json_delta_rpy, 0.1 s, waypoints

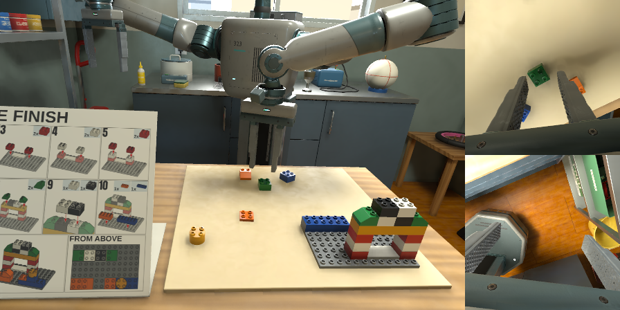R 484 -360 271, 0 0 -100, 0 -100 0, 128. L 533 221 80, 1 1 -100, 13 -99 0, 47. Base. Camera 1198 438 399, -83 -39 -39, -44 90 5

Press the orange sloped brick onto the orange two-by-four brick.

{"right": {"position": {"x": 0.1, "y": -0.3, "z": -0.3}, "rotation": {"roll": 0.0, "pitch": -0.1, "yaw": 0.0}}, "left": {"position": {"x": -32.4, "y": -58.4, "z": -15.6}, "rotation": {"roll": -0.2, "pitch": 0.3, "yaw": 21.6}}, "base": {"forward": -0.1, "left": 0.2, "turn_left": 0.0}}
